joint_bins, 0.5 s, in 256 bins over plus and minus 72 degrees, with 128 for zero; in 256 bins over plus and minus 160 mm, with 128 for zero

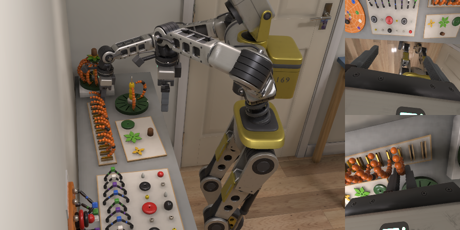R joints 64 28 -70 54 -111 73 10, 589 -226 79, 12 9 -99, 24 -97 -6, 14. L joints -22 132 44 119 130 -84 50, 336 225 408, 0 0 -100, 0 -100 0, 110. Torso joints 455. Base. Camera 373 1330 1160, -5 -80 -60, -100 2 5

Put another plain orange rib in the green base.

131 132 129 135 130 133 128 1 128 128 128 128 128 128 128 255 128 128 128 128
